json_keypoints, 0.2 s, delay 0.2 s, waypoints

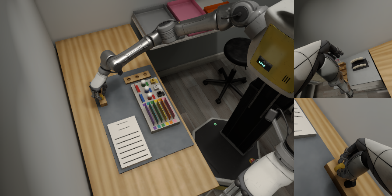R 681 -571 72, 4 1 -100, 97 24 4, 14, tips 16 33 134, 26 64 135, 7 64 135, -11 44 71. L 647 222 557, 0 0 -100, -100 0 0, 104, tips 9 10 133, 25 -112 135, 7 -113 135, -11 -113 131. Base. Camera 920 198 1156, -34 -46 -82, -81 59 0
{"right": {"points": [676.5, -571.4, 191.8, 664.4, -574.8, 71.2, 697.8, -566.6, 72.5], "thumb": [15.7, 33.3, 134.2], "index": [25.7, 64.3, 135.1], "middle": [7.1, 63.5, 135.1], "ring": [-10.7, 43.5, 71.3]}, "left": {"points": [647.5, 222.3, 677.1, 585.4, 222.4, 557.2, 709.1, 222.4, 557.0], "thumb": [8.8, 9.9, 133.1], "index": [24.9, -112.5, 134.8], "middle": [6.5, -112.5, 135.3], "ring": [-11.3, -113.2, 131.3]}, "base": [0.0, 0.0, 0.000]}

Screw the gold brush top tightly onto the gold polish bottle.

{"right": {"points": [677.3, -572.1, 221.8, 671.4, -573.2, 101.5, 690.8, -568.2, 102.2], "thumb": [17.7, 51.5, 129.2], "index": [24.6, 57.7, 132.9], "middle": [6.0, 57.3, 131.8], "ring": [-10.7, 43.5, 66.1]}, "left": {"points": [647.8, 221.9, 677.0, 585.8, 222.0, 557.1, 709.5, 221.9, 556.9]}, "base": [0.0, -0.3, 0.000]}
